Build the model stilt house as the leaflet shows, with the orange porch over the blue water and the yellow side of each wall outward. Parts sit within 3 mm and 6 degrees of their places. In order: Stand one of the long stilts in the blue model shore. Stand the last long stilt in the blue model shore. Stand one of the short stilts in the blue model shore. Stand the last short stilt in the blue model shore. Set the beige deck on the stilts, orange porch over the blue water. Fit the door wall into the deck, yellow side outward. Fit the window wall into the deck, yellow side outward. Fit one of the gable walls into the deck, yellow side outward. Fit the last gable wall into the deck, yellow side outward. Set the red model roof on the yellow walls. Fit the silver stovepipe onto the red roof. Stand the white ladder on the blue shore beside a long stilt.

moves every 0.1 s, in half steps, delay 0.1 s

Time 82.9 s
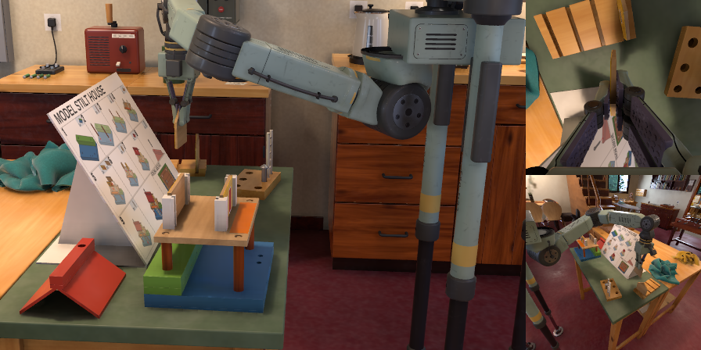C518 R452592637499600501597501476005e479543551

R521470398498538498500
R521470398498538498500
R521472396498538500500
R521474396498538500500e557502422
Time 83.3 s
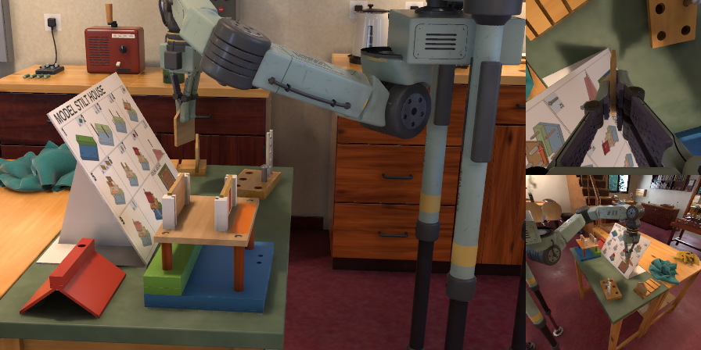C518 R456585615500600500587501450005e488543533

R521476396498538498500e566492425
R521476396498538498500e568498429
R521478396500538498500e578492432
R519480395500538498500e581494436
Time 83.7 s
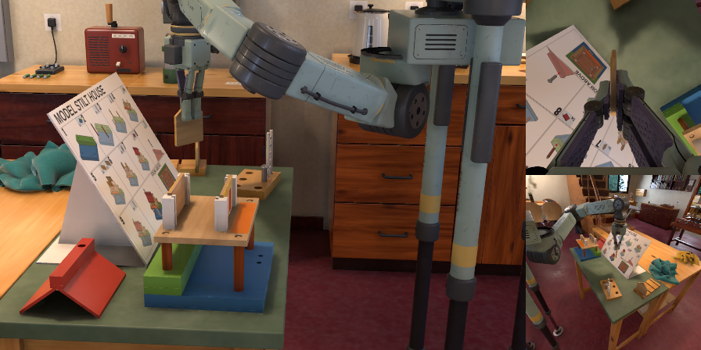C518 R461580593499600500569501428005e501544516

R521478394498538500500e587488443
R521480394498538500500e592484449
R521482394500538498500e589490457
R521484394500540498500e586496463
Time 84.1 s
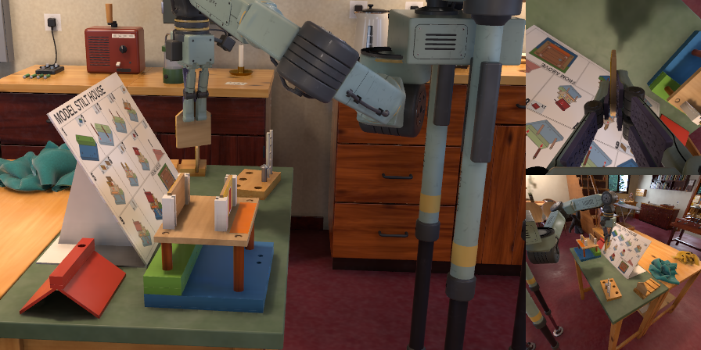C518 R466575571499600500547501412005e520541503

R519484395500538500500e582496470
R521484396498538500500e583490477
R521488396498538500500e574498482
R521492400498538500500e572500486
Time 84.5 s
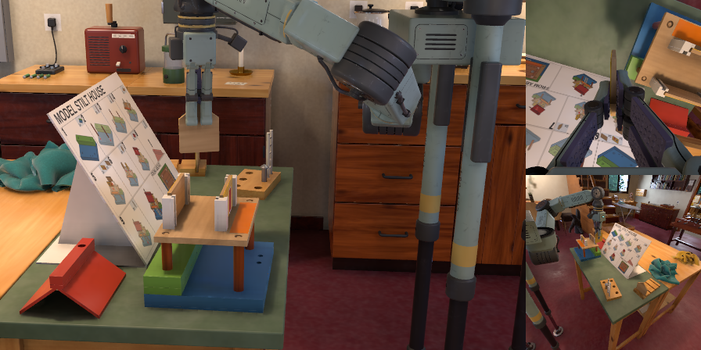C518 R470572547500600501519501402005e539541496

R519498401500536500500e560510486
R516508427498526500500
R509520457498516500500
R502516480
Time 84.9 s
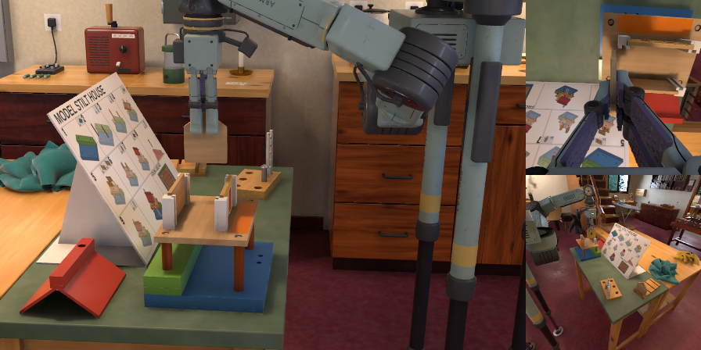C518 R474571528500600501495501400005e551543493

hold
hold
hold
R500500502500502500500
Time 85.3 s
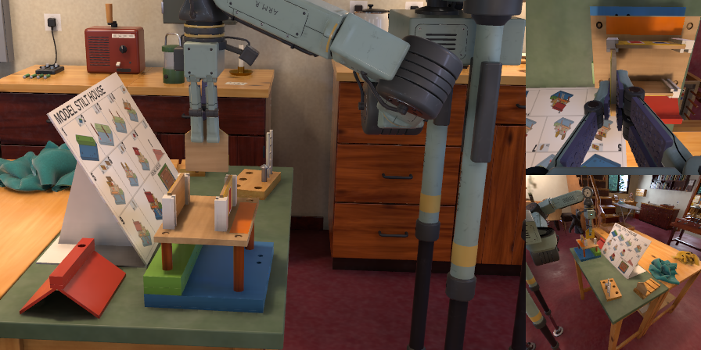C518 R475573525500600501491501400005e552545492

hold
R500500500
hold
R500504500
R500508502
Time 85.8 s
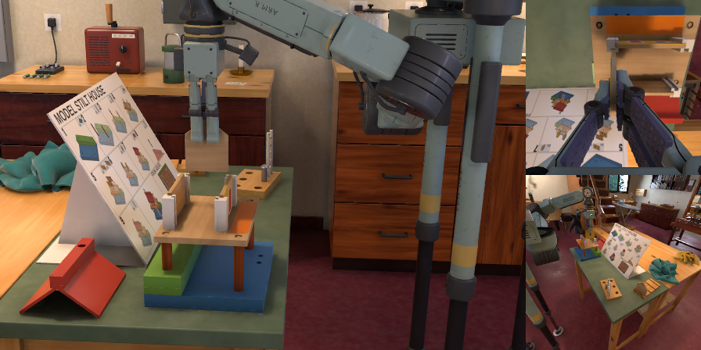C518 R475573525500600501490501400005e552545492

R500512502
R500510502
R500510500e508494501
R500510500e512486503
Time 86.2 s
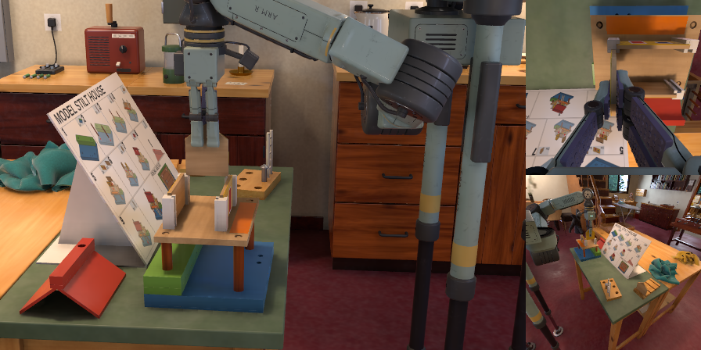C518 R475575526500600500490500400005e552546492

hold
hold
R500500500
hold
R500502500
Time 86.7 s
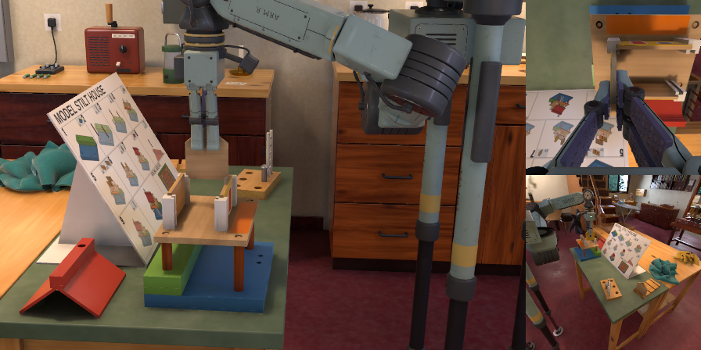C518 R475577526500600501490501400005e554544492

R500516500
R500530500
R500540500
R500542500
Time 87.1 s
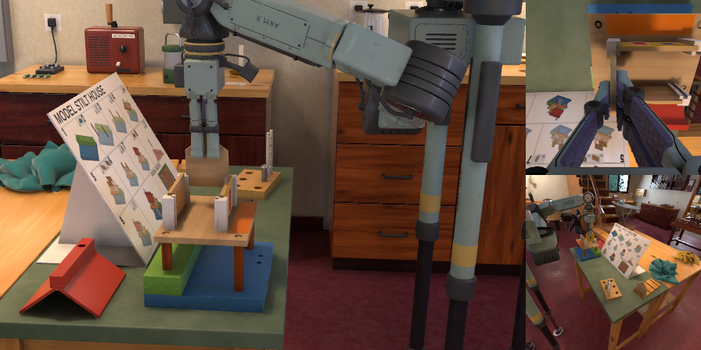C518 R475581526500600500490500400005e554546492

R500532500
R500520500
R500510500
R500506500
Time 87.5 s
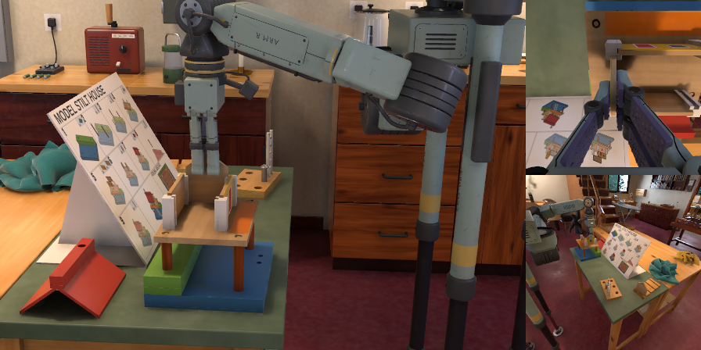C518 R475587526500600501490501400005e554550490

hold
hold
hold
R500500500500500500512
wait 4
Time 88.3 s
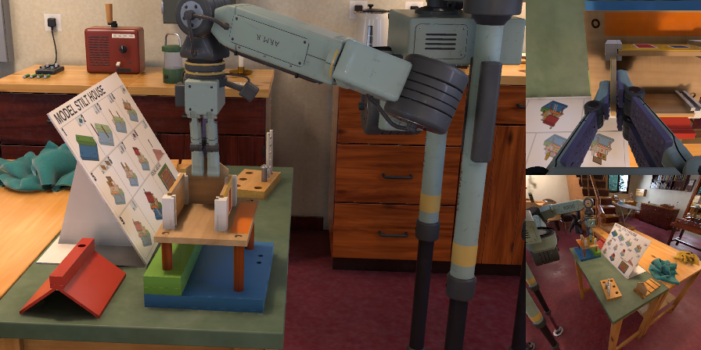C518 R475588526500600500490500400005e555551490

hold
hold
hold
R500496500
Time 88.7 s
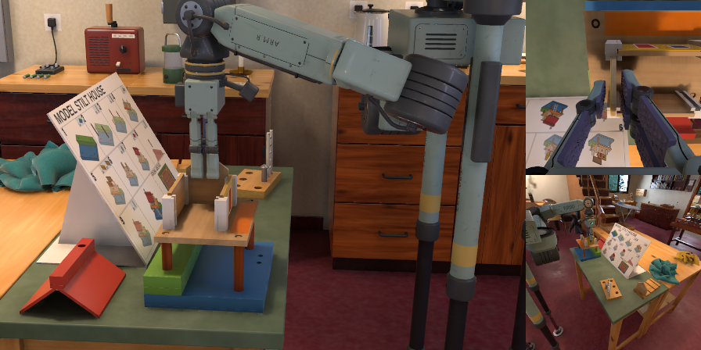C518 R475588526500600501490500400018e554551490

R500474500
R500448502500498500506
R498428516500494500500e488452517
R496422538500486500500e482440522
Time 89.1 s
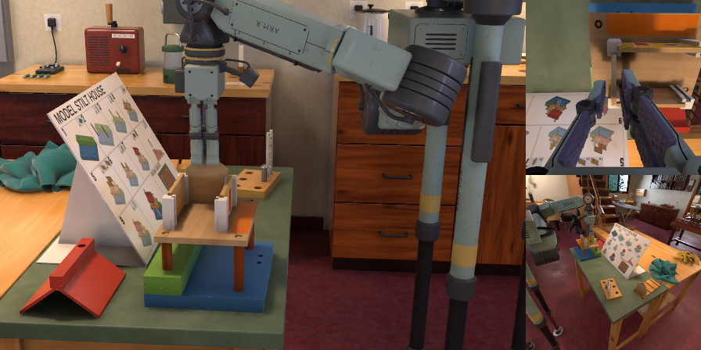C518 R475580526500600501492501400020e554548491

R493440570500476498500e469440527
R488470593500466498500e455456523
R487492605500462500500e442478520
R486502609500460500500e439480522
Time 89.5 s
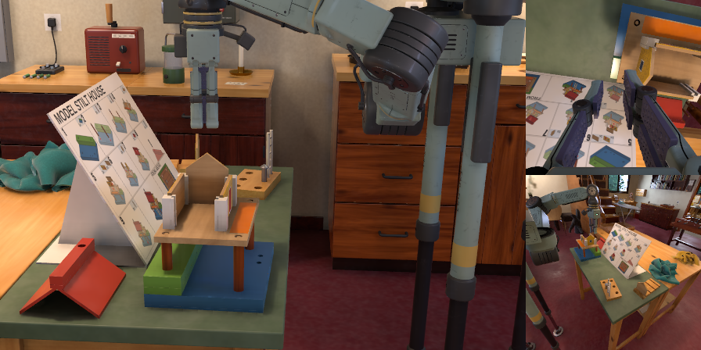C518 R473569542500600500512500401024e547536496

R486508609500460500500e429488525
R487512607502460500500e433484529
R486516609502460500500e430486533
R489518607502462500500e424494538
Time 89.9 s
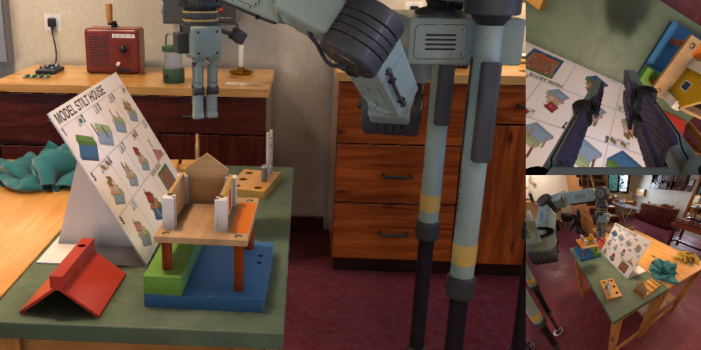C518 R470571566500600500541500409024e533532502

R489522607502462500500e415506539
R487524607502460502500e409514547
R487524607500460502500e410514555
R487526605500460500500e411518561
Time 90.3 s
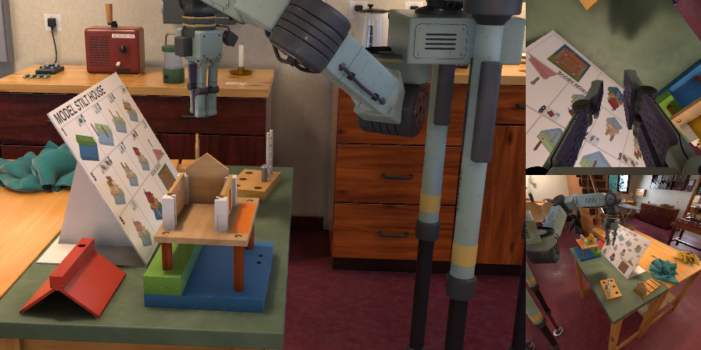C518 R467576589500600500565500424024e515532511

R487526605502460500500e413526565
R487528605502462500500e422520570
R487530605502462500500e435508578
R487530603502462502500e437516580
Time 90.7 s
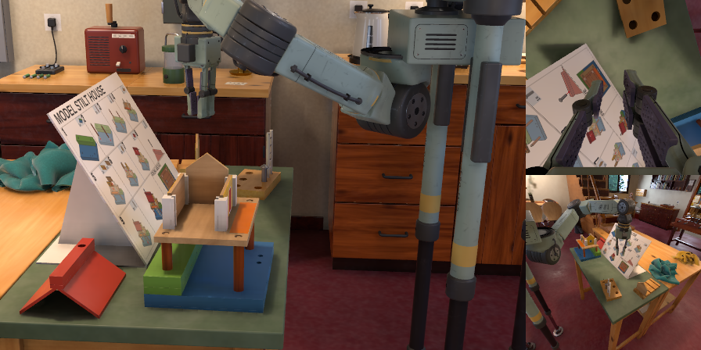C518 R464582612501600500584499446024e496536526

R487530603502462502500e443516584
R487534605502462502500e452506589
R487536601502462502500e456516588
R487536599502462500500e456530590
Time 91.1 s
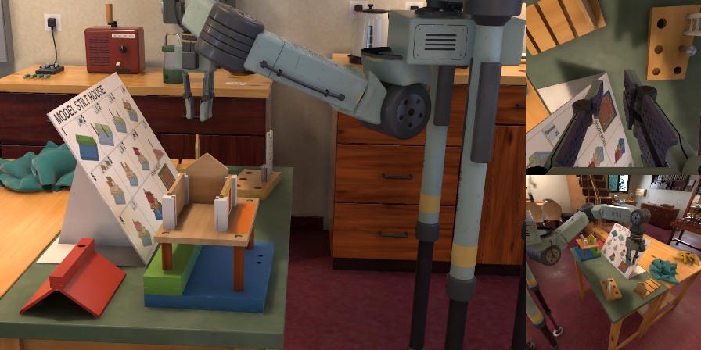C518 R462589635500600500596500472024e484538545

R486538597502464500500e466524589
R486540593500466502500e477516586
R491536569500474502500
R493532548502482500500
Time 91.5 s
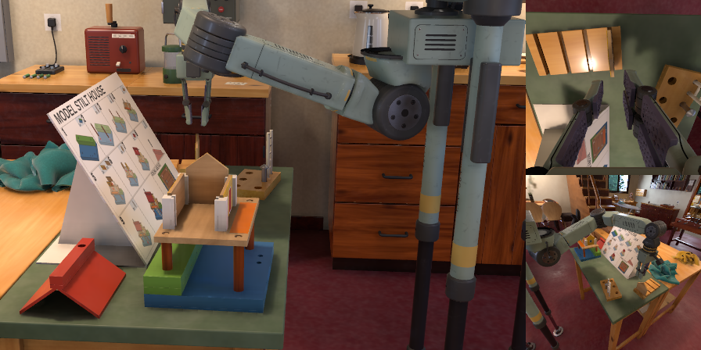C518 R460597655500600499600500497024e476542565

R493520523502490502500
hold
hold
hold
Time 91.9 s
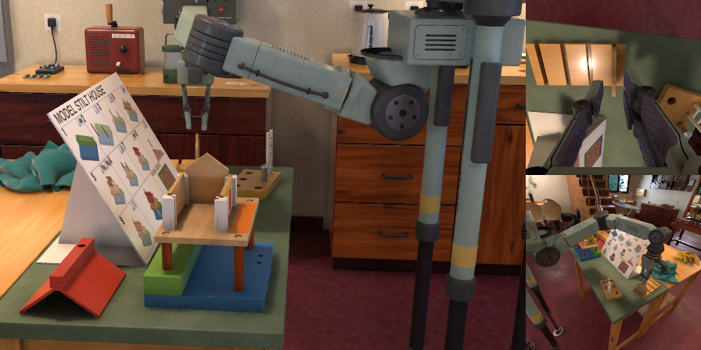C518 R459600660500600499600500504024e475544571

hold
R500522498
R500542498502502498500
R500550498
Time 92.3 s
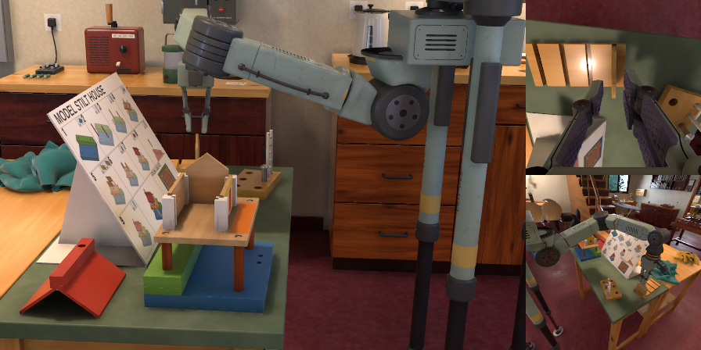C518 R459604659500600500600500503024e475545571

R500546500500500500491
R500534500
R500524500
R500512500
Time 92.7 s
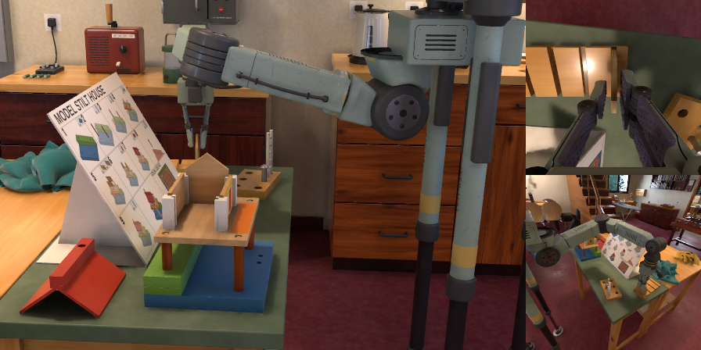C518 R459612659500600500600500503015e473549570

hold
hold
R500500500500500500485
hold
hold
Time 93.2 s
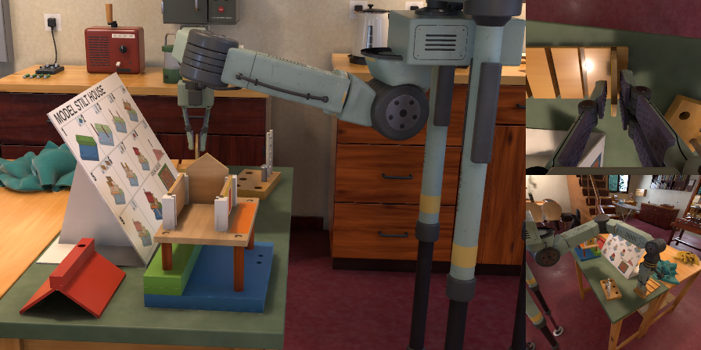C518 R459613659500600500600500503015e473550570

hold
hold
hold
hold
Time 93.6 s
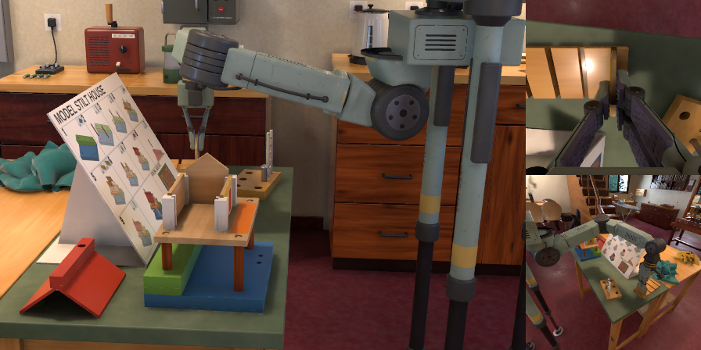C518 R459613659500600500600500503005e473550570

hold
hold
hold
R500474500
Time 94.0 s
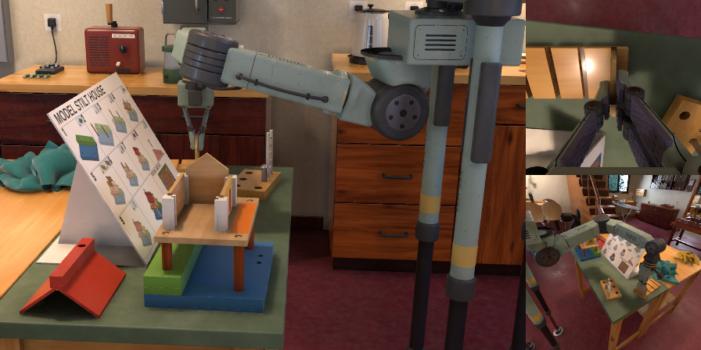C518 R459613659500600500600500503005e473550570

R501446494
R503428474500494500500
R503422450500486500500
R506428428500482500500
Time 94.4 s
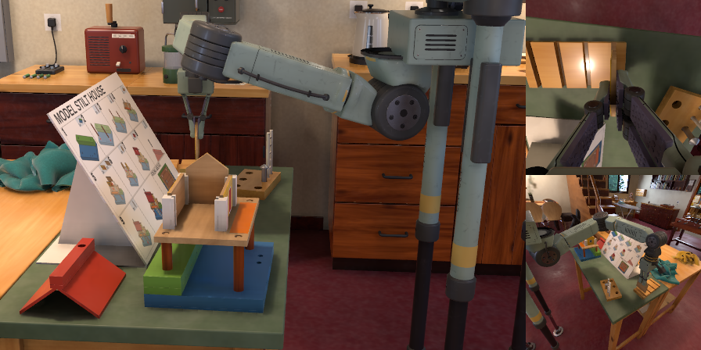C518 R459604657500600500600500505005e475545568

R507438414500478498500
R508446408498476498500
R508452406498476498500e525502420
R508456402498474500500e527512418
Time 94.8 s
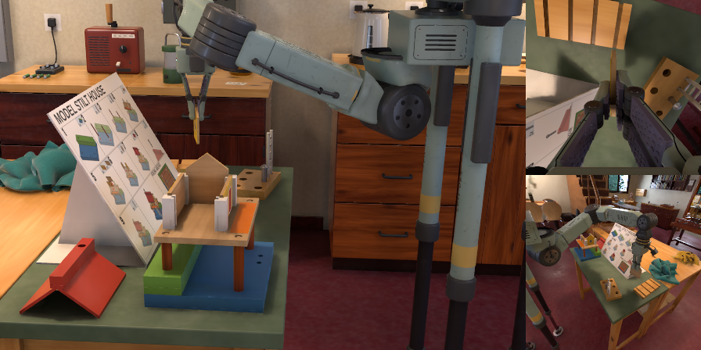C518 R460589640500600501598500520005e481537552

R507458398500474500500
R509462400498474498500
R509464400498474498500
R509464396498474498500
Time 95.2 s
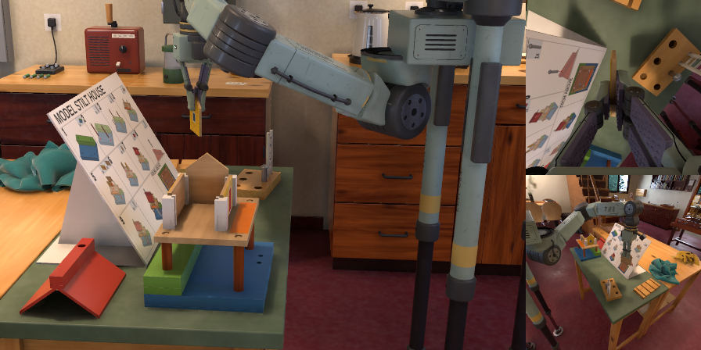C518 R462580619499600501592500539005e490538534

R509468398500474500500
R509470396498474500500
R509470396498474498500e573488439
R507472396498472498500e576486444
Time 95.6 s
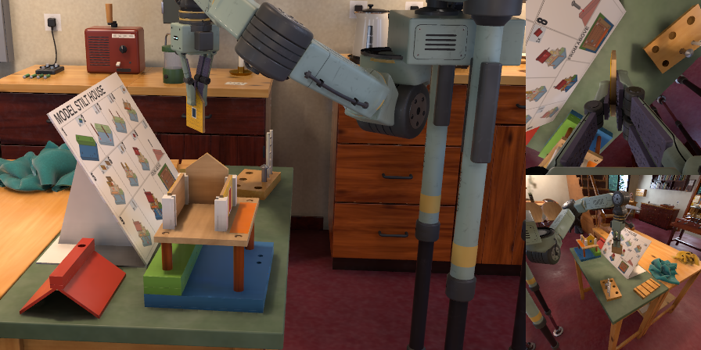C518 R464573596499600501583501556005e504536518

R507474394500472500500
R509476394500472500500
R509478396498474500500
R507478396498474500500
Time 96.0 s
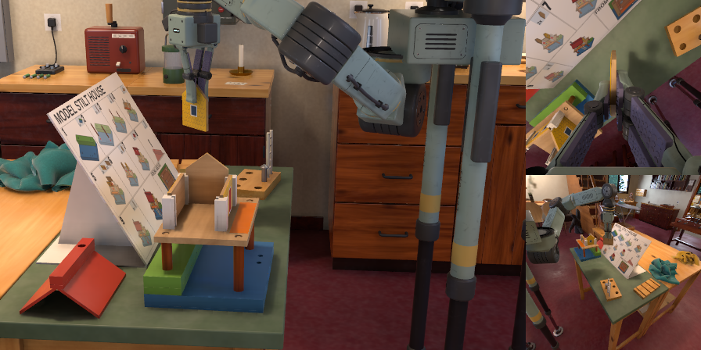C518 R466567573499600501570500572005e520536506

R507480394498472500500
R507484392498472500500
R509486392498474500500e566496481
R509488392498472500500e566494485
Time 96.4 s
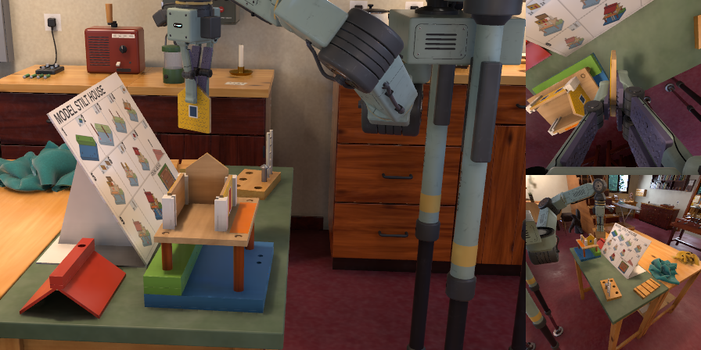C518 R468563551499600500554500584005e534537499

R507490392500472500500e556498488
R507494392500472500500e553494492
R509500392498472500500e551494495
R509506392498472500500
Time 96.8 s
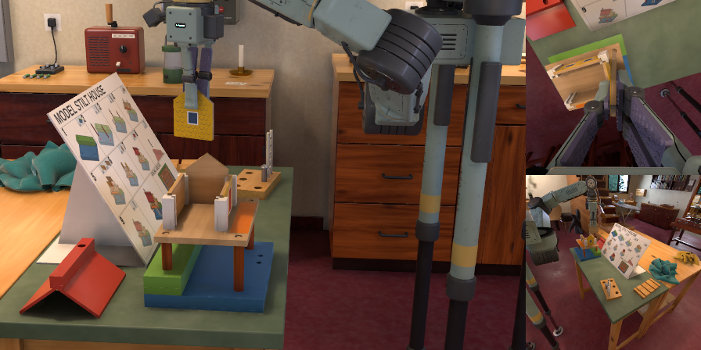C518 R470561527499600501535500594005e547536496

R507516394498474500500e539502496
R506532404498476500500e535502496
R507546418498478500500e529518491
R506554448498486502500
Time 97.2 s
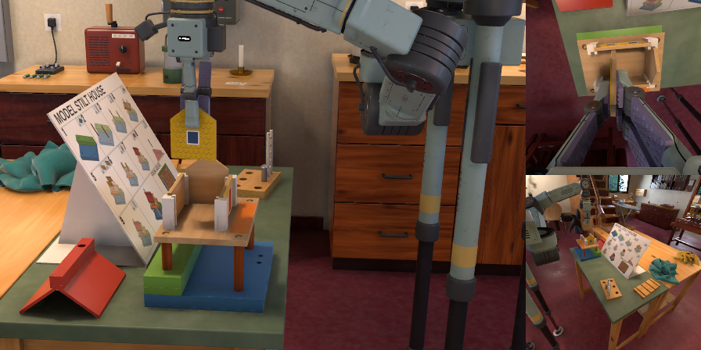C518 R472564505499600500516500599005e555537495

R500550478
R498528496
R500510500500500500500
hold
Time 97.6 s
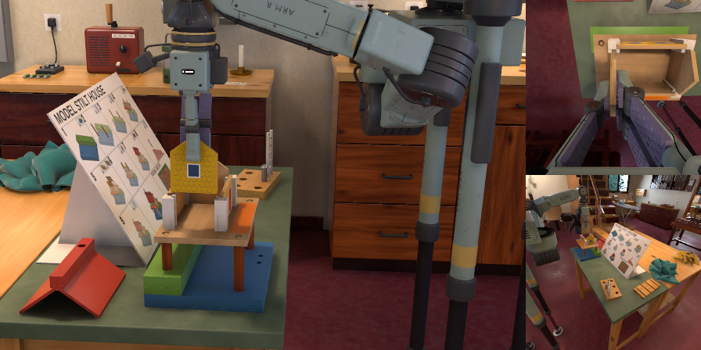C518 R472574498499600499510501600005e558542493

hold
hold
R498502500
R500506500
R500510502500498500500
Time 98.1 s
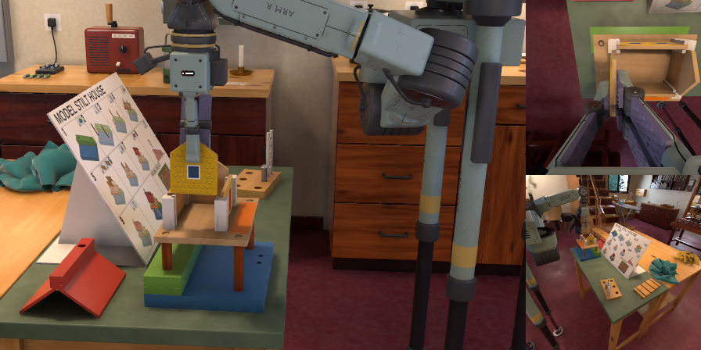C518 R472574498499600499510501600005e558542493

R500510502
R500510500
R500510500
R500506500
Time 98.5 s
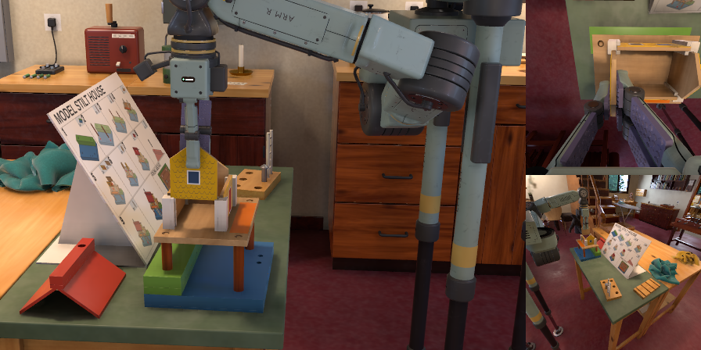C518 R472576498499600499509501600005e559543493

R500504500
hold
hold
hold
R500514500
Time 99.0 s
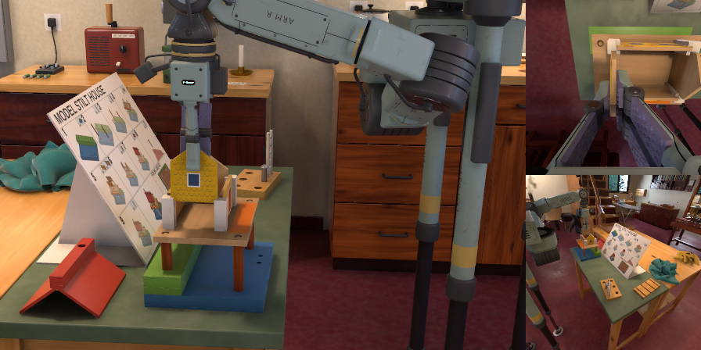C518 R472577498499600499509501600005e559543492

R500530500
R500542500
R500544500
R500534500
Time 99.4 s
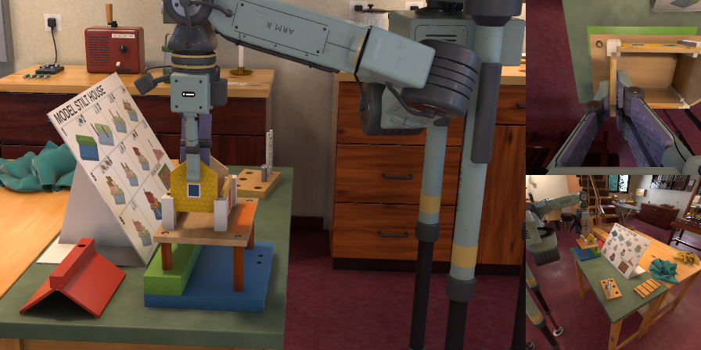C518 R472582498499600499509501600005e560546492

R500520500
R500510500
R500506500
hold
